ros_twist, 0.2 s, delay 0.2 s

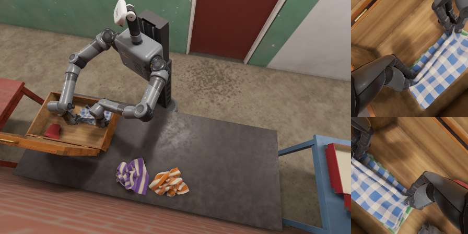R 618 -184 813, -48 -23 -85, 66 54 -52, 0, tips 16 36 124, 24 51 125, 6 54 126, -13 48 121. L 512 -21 814, -47 -25 -85, -82 -23 52, 0, tips 14 -42 123, 24 -53 125, 6 -56 126, -13 -48 121. Base. Camera 578 673 1999, -33 -22 -92, -60 80 3

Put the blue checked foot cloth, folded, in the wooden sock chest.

right_twist: {linear: {x: 0.000, y: 0.002, z: -0.002}, angular: {x: 0.00, y: 0.01, z: 0.02}}
right_gripper: {position: 0.000}
right_thumb: {thumb_x: 0.000, thumb_y: 0.000, thumb_z: 0.000}
right_index: {index_x: 0.000, index_y: 0.000, index_z: 0.000}
right_middle: {middle_x: 0.000, middle_y: 0.000, middle_z: 0.000}
right_ring: {ring_x: 0.000, ring_y: 0.000, ring_z: 0.000}
left_twist: {linear: {x: 0.002, y: 0.000, z: -0.003}, angular: {x: -0.02, y: 0.02, z: 0.00}}
left_gripper: {position: 0.000}
left_thumb: {thumb_x: 0.000, thumb_y: 0.000, thumb_z: 0.000}
left_index: {index_x: 0.000, index_y: 0.000, index_z: 0.000}
left_middle: {middle_x: 0.000, middle_y: 0.000, middle_z: 0.000}
left_ring: {ring_x: 0.000, ring_y: 0.000, ring_z: 0.000}
cmd_vel: {linear: {x: 0.000, y: 0.000}, angular: {z: 0.00}}
